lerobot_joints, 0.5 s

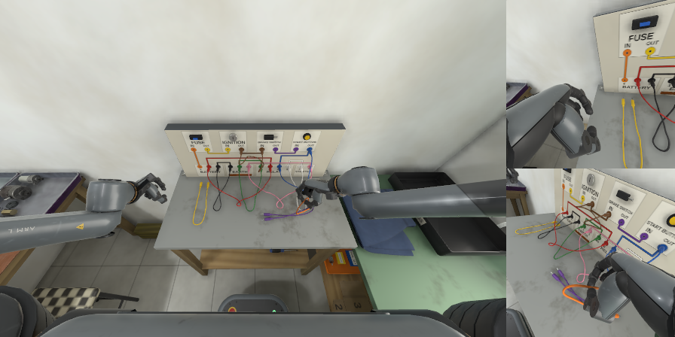R joints 90 86 -132 128 35 -11 77, 446 -189 144, -23 23 -95, 90 42 -12, 0, tips 19 39 106, 25 53 107, 6 45 63, -14 43 56. L joints 76 105 -122 132 12 -34 134, 468 329 166, 12 -35 -93, -82 -56 11, 11, tips 17 -27 108, 26 -65 109, 6 -44 75, -13 -40 67. Torso joints 746. Base. Head 0 49. Camera 128 1 698, 66 0 -75, 0 -100 0
{"right_j1.pos": 90.4, "right_j2.pos": 86.3, "right_j3.pos": -132.5, "right_j4.pos": 128.3, "right_j5.pos": 34.8, "right_j6.pos": -10.7, "right_j7.pos": 76.7, "right_grip.pos": 0, "right_thumb_x.pos": 18.6, "right_thumb_y.pos": 38.9, "right_thumb_z.pos": 106.3, "right_index_x.pos": 24.5, "right_index_y.pos": 53.2, "right_index_z.pos": 107.4, "right_middle_x.pos": 5.6, "right_middle_y.pos": 44.9, "right_middle_z.pos": 63.4, "right_ring_x.pos": -13.6, "right_ring_y.pos": 42.8, "right_ring_z.pos": 56.1, "left_j1.pos": 75.6, "left_j2.pos": 105.4, "left_j3.pos": -122.2, "left_j4.pos": 132.4, "left_j5.pos": 11.6, "left_j6.pos": -33.7, "left_j7.pos": 134.2, "left_grip.pos": 11, "left_thumb_x.pos": 17.4, "left_thumb_y.pos": -27.2, "left_thumb_z.pos": 107.9, "left_index_x.pos": 25.6, "left_index_y.pos": -65.3, "left_index_z.pos": 108.7, "left_middle_x.pos": 5.6, "left_middle_y.pos": -43.7, "left_middle_z.pos": 75.0, "left_ring_x.pos": -13.1, "left_ring_y.pos": -40.5, "left_ring_z.pos": 66.6, "t1.pos": 746.1, "forward.pos": 0.0, "left.pos": 0.0, "turn_left.pos": 0.0, "pan.pos": 0.1, "tilt.pos": 48.7}

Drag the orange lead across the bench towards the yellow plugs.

{"right_j1.pos": 102.7, "right_j2.pos": 95.6, "right_j3.pos": -124.3, "right_j4.pos": 139.4, "right_j5.pos": 71.9, "right_j6.pos": -25.6, "right_j7.pos": 52.7, "right_grip.pos": 0, "right_thumb_x.pos": 18.5, "right_thumb_y.pos": 42.8, "right_thumb_z.pos": 104.4, "right_index_x.pos": 24.6, "right_index_y.pos": 49.9, "right_index_z.pos": 106.1, "right_middle_x.pos": 5.6, "right_middle_y.pos": 44.4, "right_middle_z.pos": 63.8, "right_ring_x.pos": -13.3, "right_ring_y.pos": 42.1, "right_ring_z.pos": 56.6, "left_j1.pos": 75.7, "left_j2.pos": 105.3, "left_j3.pos": -122.2, "left_j4.pos": 132.3, "left_j5.pos": 11.7, "left_j6.pos": -33.7, "left_j7.pos": 134.3, "left_grip.pos": 11, "left_thumb_x.pos": 17.4, "left_thumb_y.pos": -26.5, "left_thumb_z.pos": 107.6, "left_index_x.pos": 25.7, "left_index_y.pos": -65.2, "left_index_z.pos": 108.8, "left_middle_x.pos": 5.6, "left_middle_y.pos": -43.4, "left_middle_z.pos": 75.0, "left_ring_x.pos": -13.4, "left_ring_y.pos": -40.1, "left_ring_z.pos": 66.3, "t1.pos": 746.4, "forward.pos": 0.0, "left.pos": 0.0, "turn_left.pos": 0.0, "pan.pos": 0.2, "tilt.pos": 48.7}
